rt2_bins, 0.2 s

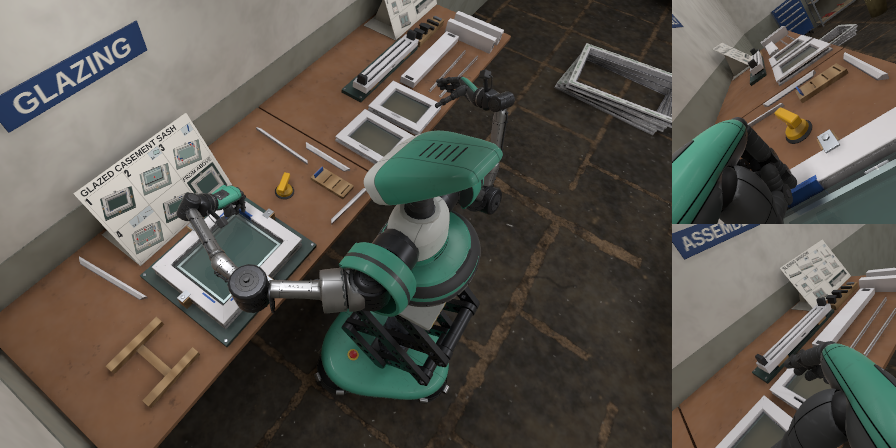R 253 -527 303, 78 35 -52, 41 -91 0, 96, tips 15 -12 123, 21 106 124, 4 106 125, -13 107 122, -28 104 102. L 579 140 101, -10 -27 -96, 2 96 -27, 0, tips 21 -44 81, 17 -48 124, 6 -44 74, -10 -41 66, -22 -39 60. Base. Camera -78 657 1263, 27 -47 -84, -82 -57 5

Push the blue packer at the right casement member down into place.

0 128 128 128 128 128 128 0 128 128 128 128 128 128 128 128 128 128 128 128 128 128 128 131 126 117 128 131 128 255 128 128 128 128 128 128 128 128 128 128 128 128 128 128 128 128 128 128
